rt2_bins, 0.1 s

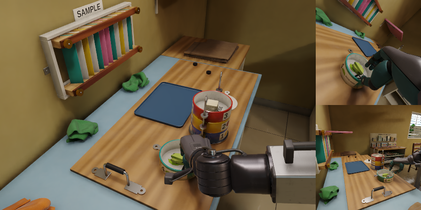R 723 -253 97, 6 -34 -94, 16 -92 35, 27, tips 15 27 122, 21 68 123, 4 68 123, -12 68 119, -28 71 108. Base. Camera 758 237 640, 7 -81 -58, -100 -7 -2

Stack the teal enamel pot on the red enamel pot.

0 132 130 125 127 128 125 182 128 128 128 128 128 128 128 128 128 128 128 128 128 128 128 128 128 128
